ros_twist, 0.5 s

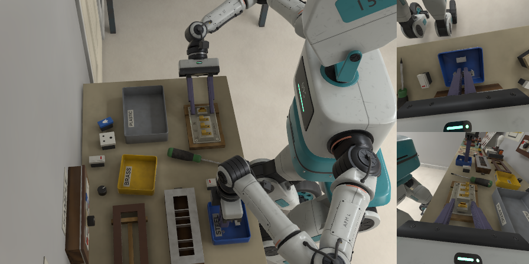R 408 -113 29, -9 85 -51, 99 11 0, 50. L 360 276 26, 0 0 -100, -10 100 0, 8. Base. Camera 510 872 1243, -6 -59 -80, -100 2 5

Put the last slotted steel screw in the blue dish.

right_twist: {linear: {x: 0.000, y: 0.000, z: 0.000}, angular: {x: 0.00, y: 0.00, z: 0.00}}
right_gripper: {position: 0.050}
left_twist: {linear: {x: 0.001, y: 0.000, z: 0.000}, angular: {x: 0.00, y: 0.00, z: -0.02}}
left_gripper: {position: 0.023}
cmd_vel: {linear: {x: 0.000, y: 0.000}, angular: {z: 0.000}}
